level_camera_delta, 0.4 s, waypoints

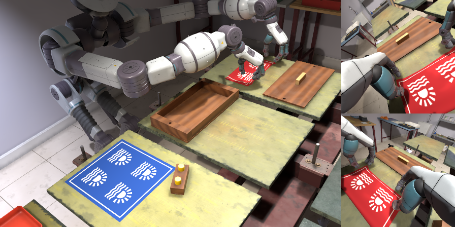R 313 808 1400, -4 94 34, 94 15 -31, 35, tips 21 30 153, 30 86 155, 6 85 155. L 458 816 1570, -15 98 13, -76 -20 62, 34, tips 21 -31 153, 30 -86 155, 5 -85 154. Base. Camera 863, -4 59 81, 100 7 0

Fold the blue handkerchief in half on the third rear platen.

R482455488500500500501t500500500i500500500m500500500 L482454488500500500501t500500500i500500500m500500500 B500500500
